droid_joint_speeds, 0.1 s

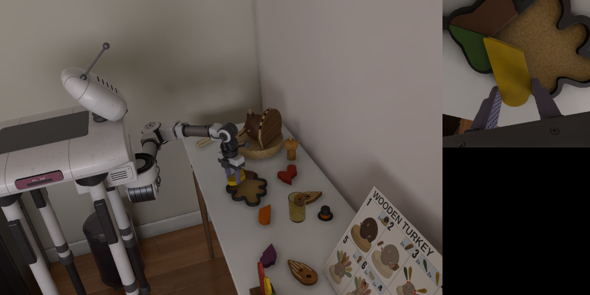R joints -82 92 79 125 -98 -98 105, 605 130 61, 0 0 -100, 51 -86 0, 44. Torso joints 610. Base. Camera 324 -1350 1144, 14 84 -52, 96 -24 -12

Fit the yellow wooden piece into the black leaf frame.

[0.00, 0.03, 0.06, 0.02, 0.01, 0.07, -0.01, 0.69, -0.030, 0.000, 0.000, 0.00]
